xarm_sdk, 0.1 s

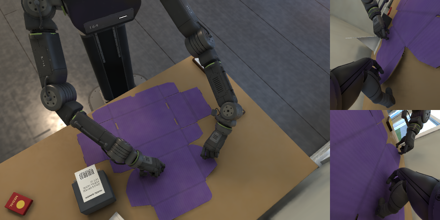R 647 -69 2, 40 -9 -91, 27 96 2, 25, tips 12 13 90, 13 65 92, 5 36 63, -9 34 56, -18 32 50. L 681 172 18, 39 -7 -92, -25 95 -18, 25, tips 14 -13 90, 14 -66 91, 5 -37 63, -8 -34 56, -18 -33 50. Base. Camera 903 -150 1038, -42 21 -88, 43 90 1
right.set_servo_cartesian([646.6, -68.6, 2.2, 178.7, 24.0, 164.1])
right.set_gripper_position(265)
right.move_thumb(12.4, 13.1, 90.3)
right.move_index(13.2, 65.2, 91.5)
right.move_middle(5.3, 36.5, 62.9)
right.move_ring(-8.6, 33.7, 55.7)
right.move_little(-17.8, 32.4, 49.6)
left.set_servo_cartesian([680.5, 171.7, 17.9, -169.0, 20.6, -161.2])
left.set_gripper_position(267)
left.move_thumb(13.5, -13.2, 90.3)
left.move_index(13.5, -65.5, 91.4)
left.move_middle(5.3, -36.6, 62.8)
left.move_ring(-8.5, -33.9, 55.8)
left.move_little(-17.6, -32.7, 50.1)
base.move(0.0, 0.0, 0.0)

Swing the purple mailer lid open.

right.set_servo_cartesian([645.9, -69.4, -7.7, 179.0, 23.8, 164.0])
right.set_gripper_position(270)
right.move_thumb(18.3, 12.8, 91.4)
right.move_index(13.2, 65.0, 93.1)
right.move_middle(5.4, 36.2, 62.5)
right.move_ring(-8.7, 33.9, 55.4)
right.move_little(-17.1, 32.4, 50.2)
left.set_servo_cartesian([681.7, 172.8, 13.7, -169.7, 20.6, -161.5])
left.set_gripper_position(264)
left.move_thumb(13.6, -13.1, 90.4)
left.move_index(13.4, -65.1, 91.3)
left.move_middle(5.3, -36.0, 62.4)
left.move_ring(-8.5, -33.9, 56.0)
left.move_little(-18.2, -32.7, 50.0)
base.move(0.0, -0.1, 0.0)
